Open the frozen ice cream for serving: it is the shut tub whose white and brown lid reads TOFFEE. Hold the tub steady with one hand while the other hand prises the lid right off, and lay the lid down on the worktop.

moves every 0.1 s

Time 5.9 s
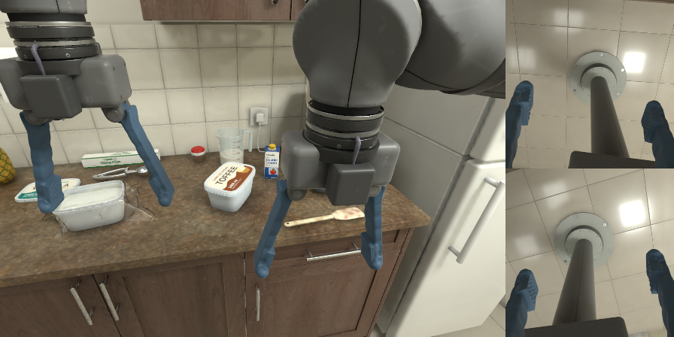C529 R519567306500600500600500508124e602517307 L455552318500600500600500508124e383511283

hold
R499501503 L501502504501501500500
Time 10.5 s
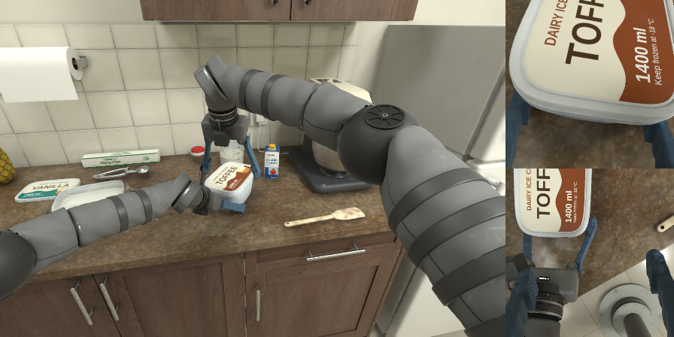C529 R486590401505597524598500480124e539535325 L476633424530566569592500461124e407576314

hold
hold
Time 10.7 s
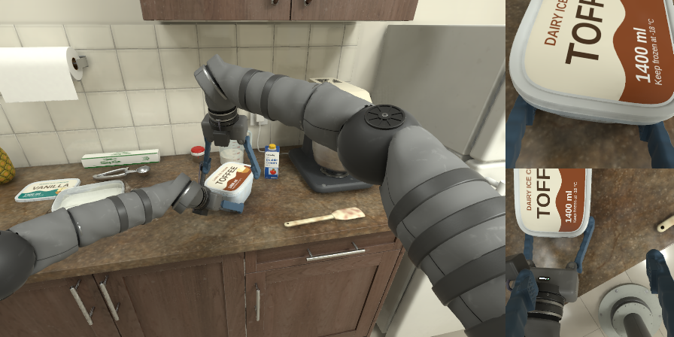C529 R486590401505597524598500480124e539535325 L476633424529566569592500461105e407576314

hold
hold
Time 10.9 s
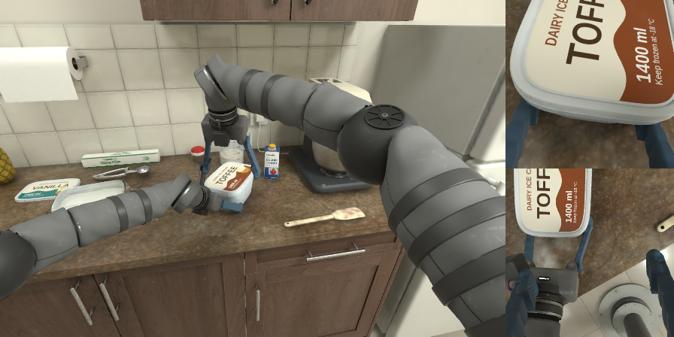C529 R486590401505597524598500480124e539535325 L476633424530566569592500461105e407576314

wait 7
R499505501 L502500498500498500500
R499510502 L504500496500495500500
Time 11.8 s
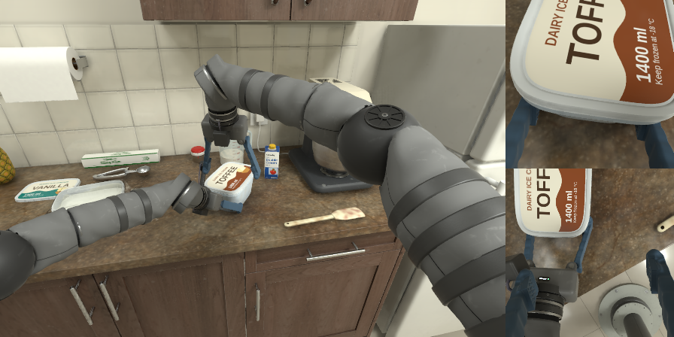C529 R486590401505597524598500480124e539535325 L476633424529566570592500461105e407576314

R498519504 L508500491500491500500
R497525505 L512500487500487500500
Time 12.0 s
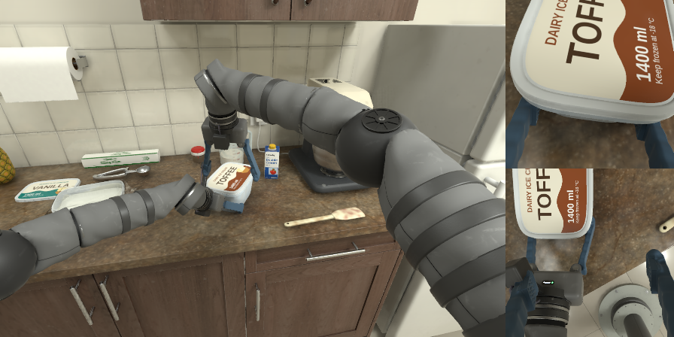C529 R486593402505597524598500480124e539536325 L477633423526566571594500466104e407576314

R497529506 L516500482500484500500
R497528505 L518500480500483500500
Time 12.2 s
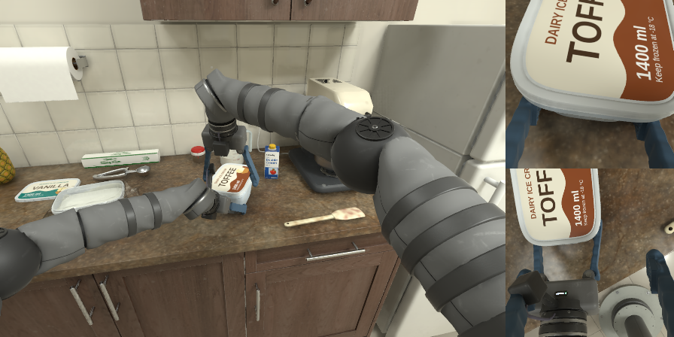C529 R485597403505597523598500480124e538539326 L479633421520566573596500473104e409575315

R498523505 L518499480500484500500e519490507
R498519504 L516499483500486500500e520485508
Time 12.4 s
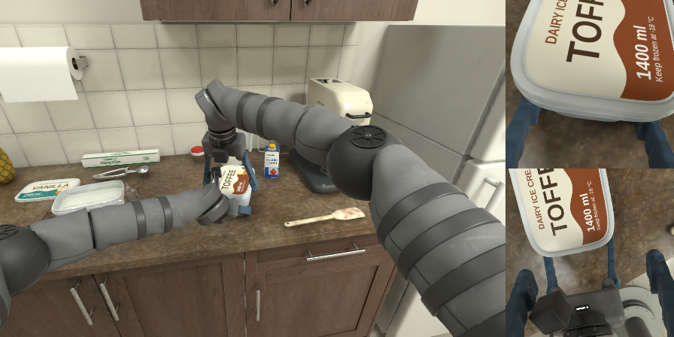C529 R485601404505597523598500480124e537542326 L482633417512565575599500484103e412574316

R499514503 L511499487500489500500e518483507
R499510502 L508499491500493500500e513486505
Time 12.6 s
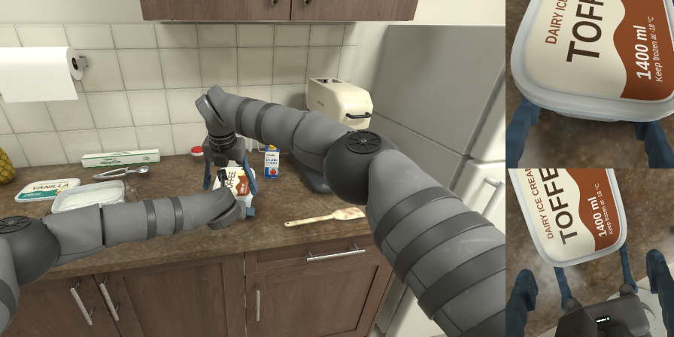C529 R484605404505597523598500480124e536544326 L485633414504565576600500494103e416571317

L504499495499496500500
hold
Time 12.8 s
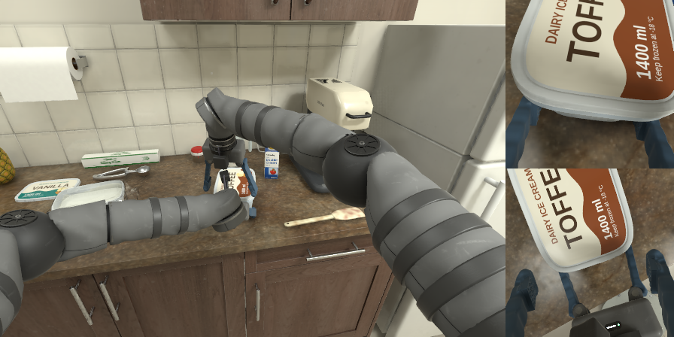C529 R484606405505597524598500480124e536545326 L486633413502565576600500497103e418570318

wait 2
R500500500
hold
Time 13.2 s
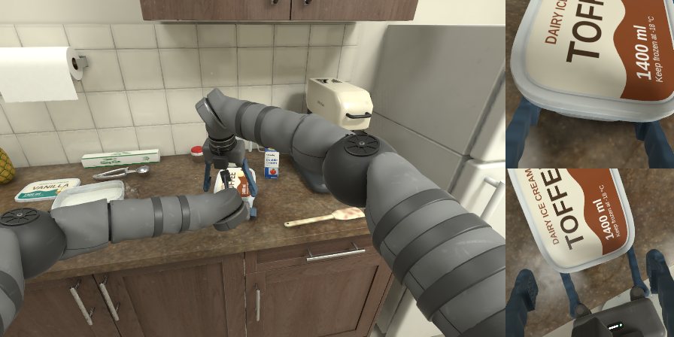C529 R484606405505597524598500480124e536545326 L486633412502566575600500498103e418569318

L500498499
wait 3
R500503501 L500499500
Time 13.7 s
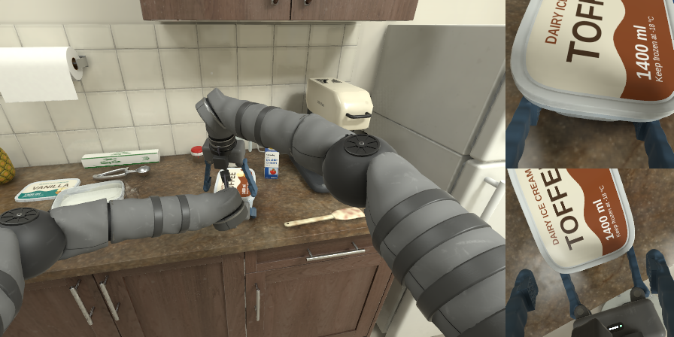C529 R484607405505597524598500480124e536545326 L486633412502566575600500498103e418569318

R500507502500499500500 Le500495501
R501514503 L500500500
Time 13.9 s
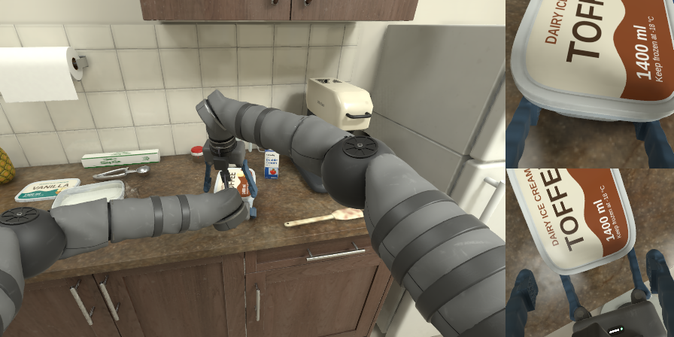C529 R484608405505597524598500481124e536545326 L486633412502566575600500498103e418569318

R501518504
R501520504
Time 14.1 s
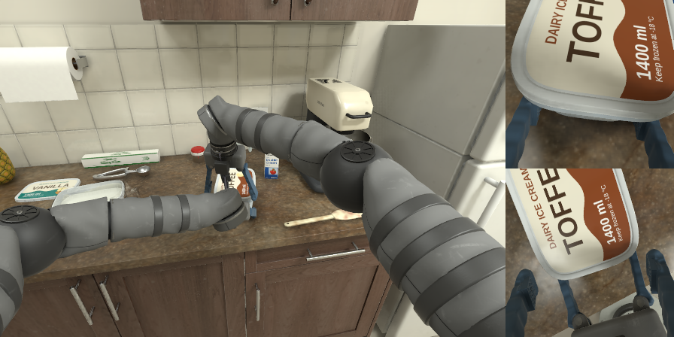C529 R485611406505597524598500481124e536547327 L486633412502566575600500498103e418568318

R501519504
R501516505
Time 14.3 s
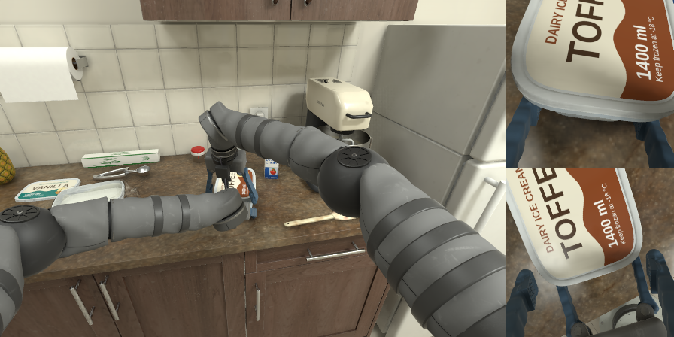C529 R485614406505597524598500481124e535549327 L486633412502566575600500498103e418568318

R501511506
R501506506
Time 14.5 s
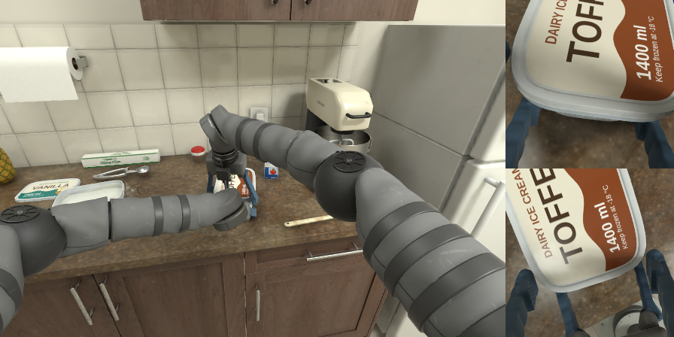C529 R485617408505597524598500481124e534551327 L486633412501566575600500498103e418568318

R501503505
Le500495500
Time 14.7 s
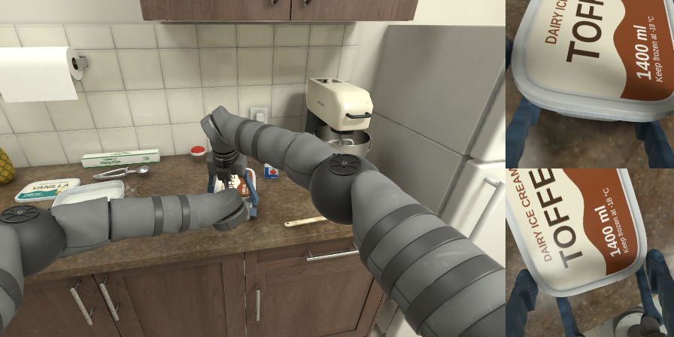C529 R485617408505597524598500481124e532552326 L486633412501566575600500498103e418568318

L500500500
hold
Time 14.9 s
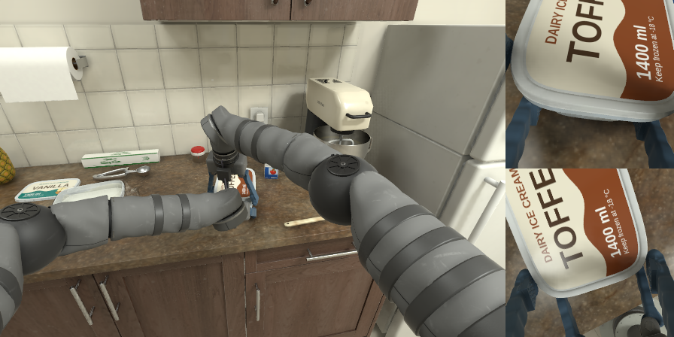C529 R485617409505597524598500481124e532552326 L486633412502566575600500498103e419567318

hold
hold
R500500500500500500476
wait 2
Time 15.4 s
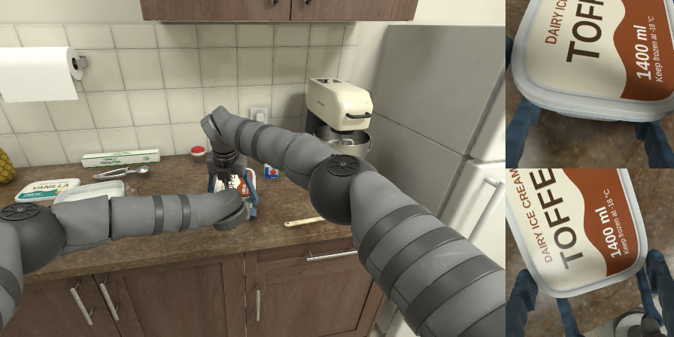C529 R485617409505597524598500481124e532552326 L486633412501566575600500498103e419567318

hold
hold
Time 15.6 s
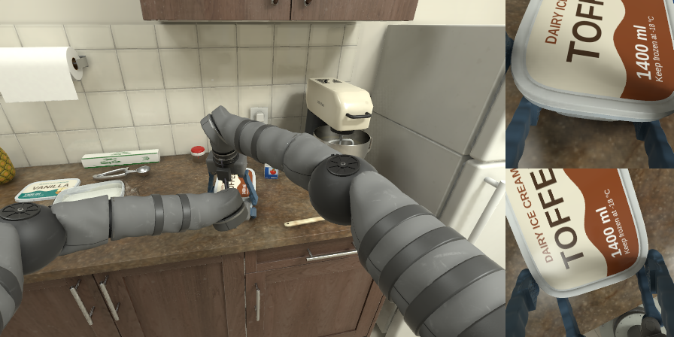C529 R485617409505597524598500481121e532552326 L486633412501566575600500498103e419567318

hold
R501499500 Le500496500
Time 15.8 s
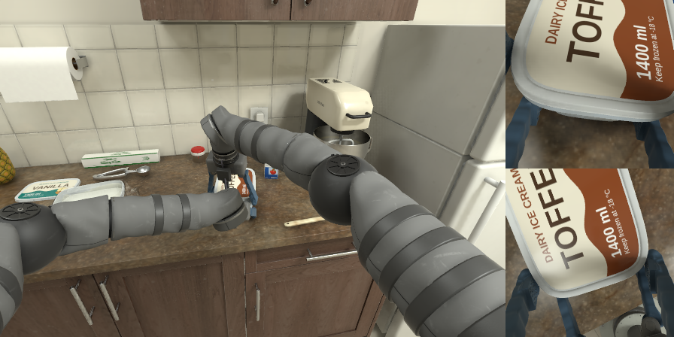C529 R485617409505597524598500481121e532552326 L486633412501566575600500498103e419567318

R501497500 L500501500e501493501
R501494501 Le501493501
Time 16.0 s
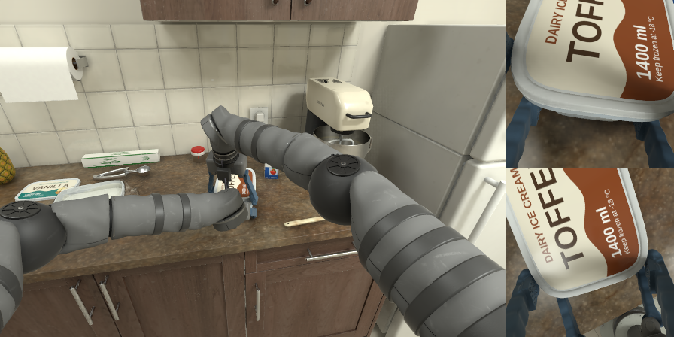C529 R485617409505597524598500481121e532552326 L486633412501566575600500498103e419566318

R500491501
R500487501
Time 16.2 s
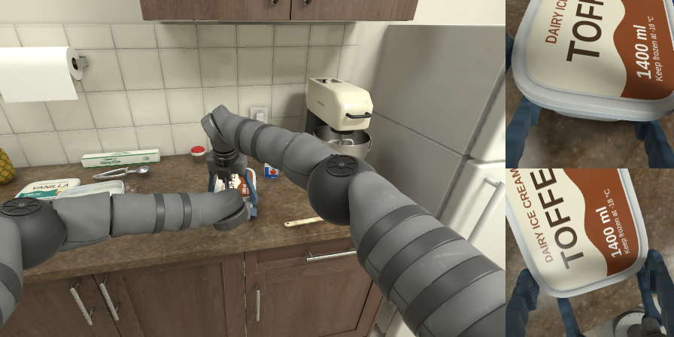C529 R485617409505597523598500481121e531552326 L486633412501566575600500498103e420565319

R500484502 L499502499
R501482503
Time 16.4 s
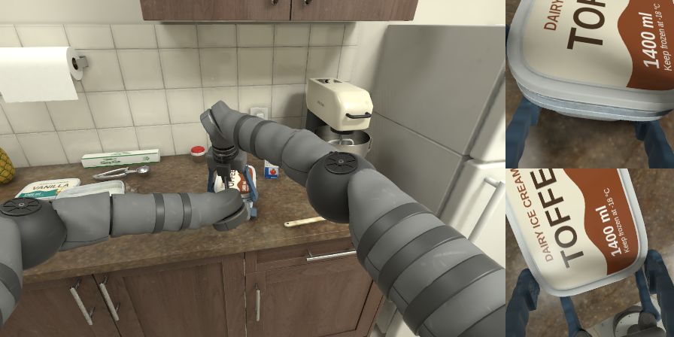C529 R485613409505597524598500481120e531551326 L486633412502566575600500498103e419565319

R500484503 L500500500e500495500
R499482502 Le501493500
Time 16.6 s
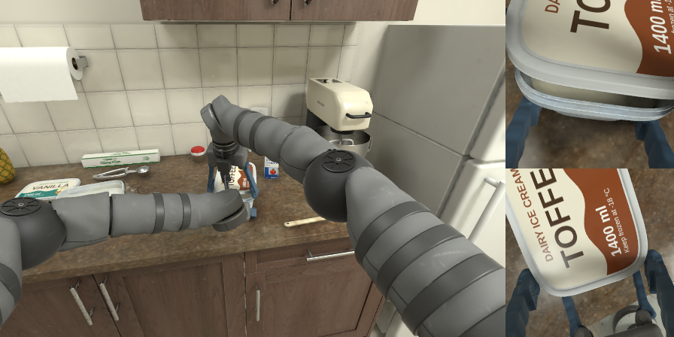C529 R485611410505597524598500481120e529550325 L486633412502566575600500498103e419565319

R499482501 L500499500
R500485501
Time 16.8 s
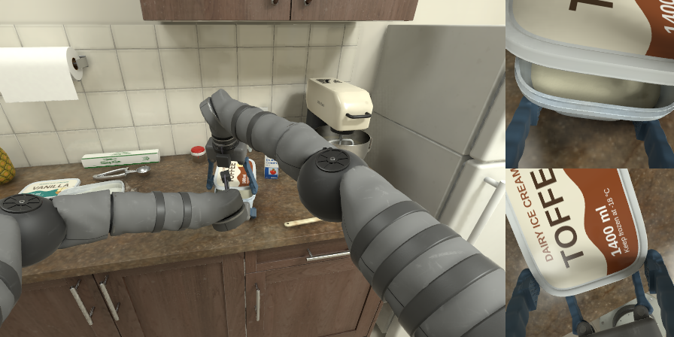C529 R485607410505597524598500481120e527549324 L486633412502566575600500498103e420564319

hold
hold
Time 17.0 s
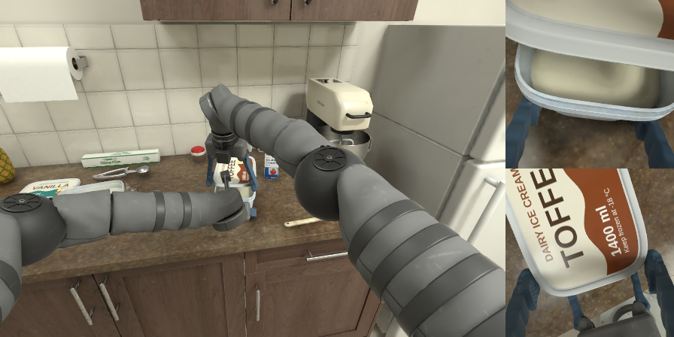C529 R485605410505597524598500481120e526548324 L486633412502566575600500498103e420563319

hold
hold
hold
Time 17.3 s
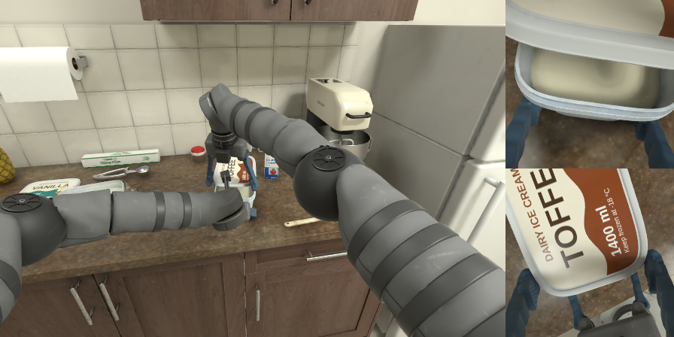C529 R485605410505597524598500481120e526548323 L486633412501566575600500498103e420563319

R507500503
R517499505
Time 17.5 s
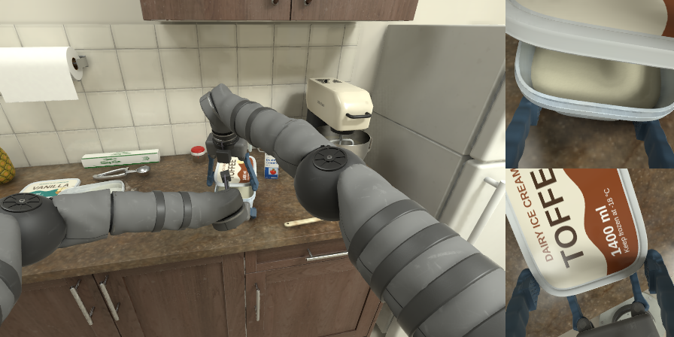C529 R486605410505597524598500481120e526548324 L486633412502566575600500498103e420563319

R533499509500501500500
R545498512499502501500
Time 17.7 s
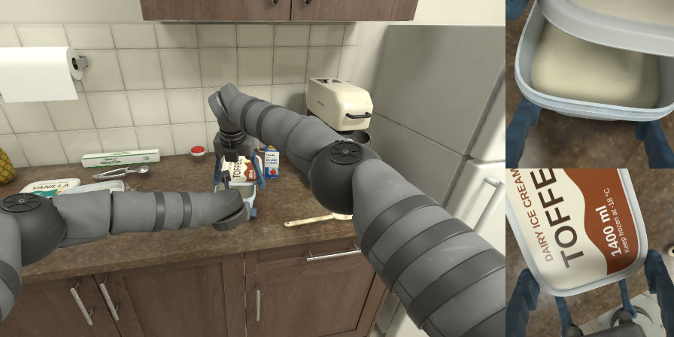C529 R492605412505597524598500480120e531547325 L486633412502566575600500498103e420563319

R555498515498502501500
R561498516498503501500
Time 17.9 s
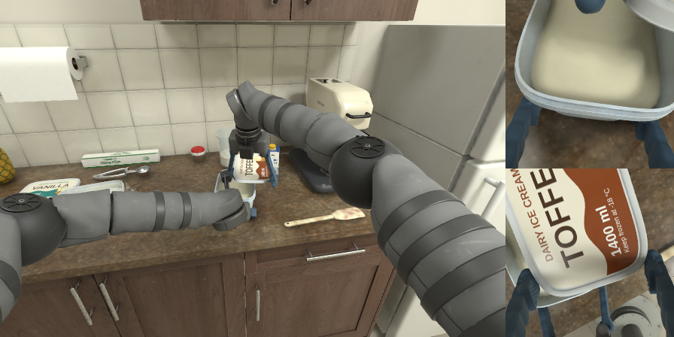C529 R502605415505597522598500479120e539546327 L486633412502566575600500498103e420563319

R563499516498503500500
R562503516498504500500
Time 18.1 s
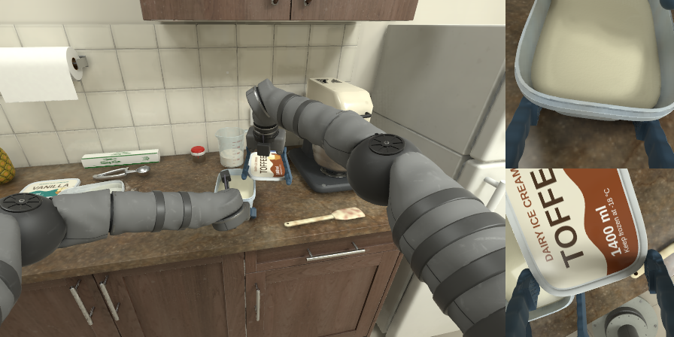C529 R514604418505598521597500477120e545546328 L486633412501566575600500498103e420563319

R554516514498504500500
R543532511498503500500
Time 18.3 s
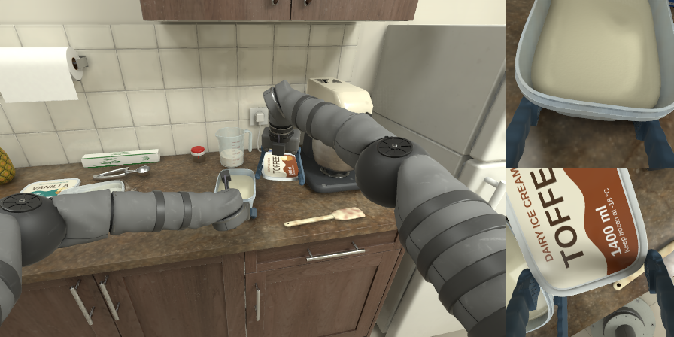C529 R523607420505598520597500475120e549547329 L486633412501566575600500498103e420563319

R527545507499503500500
R512550503
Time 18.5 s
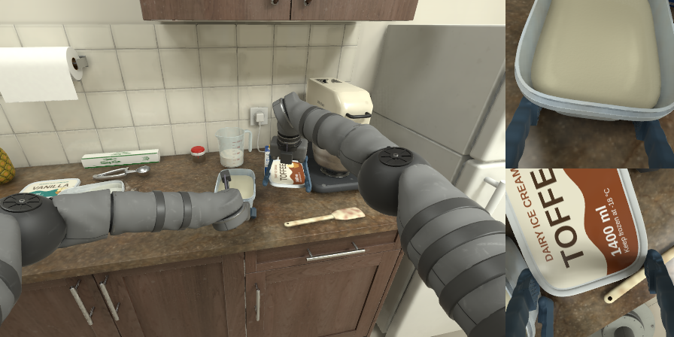C529 R528616421505598519596500473120e551551330 L486633412501566575600500498103e420563319

R503548501500502500500
R500543500
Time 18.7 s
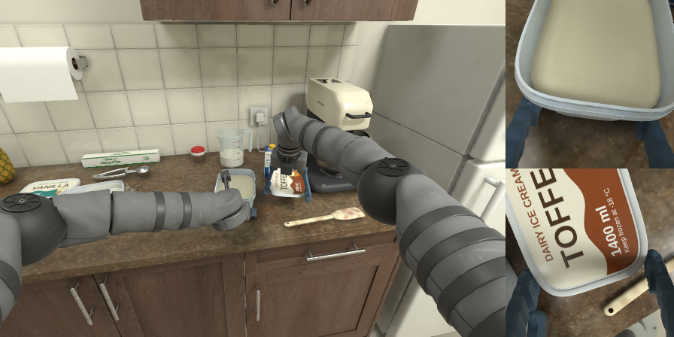C529 R528624421505598518596500472120e552556330 L486633412501566575600500498103e420563319

R499536500
R499529500
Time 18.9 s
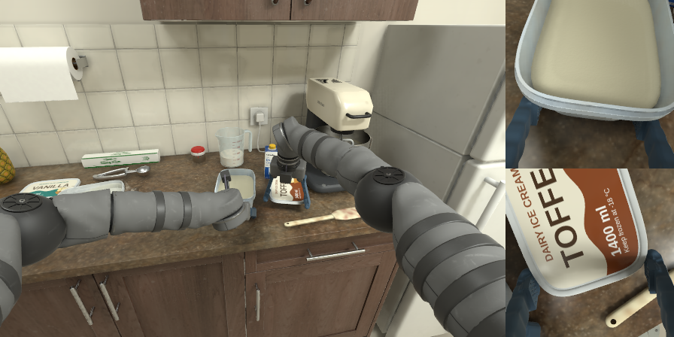C529 R528631421505598518596500472120e552560330 L486633412501566575600500498103e420563319

R500521500
R500515501
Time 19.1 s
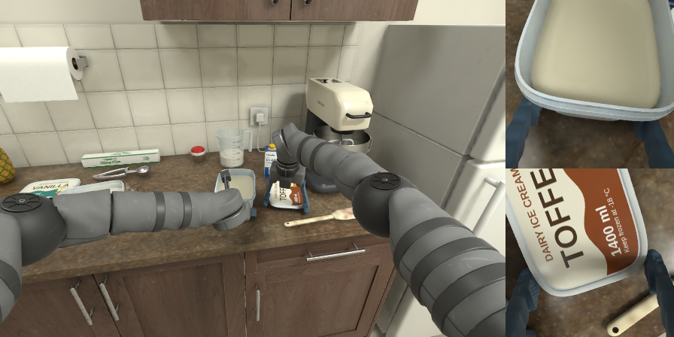C529 R528634421505598518596500472120e551562330 L486633412501566575600500498103e420563319

hold
hold
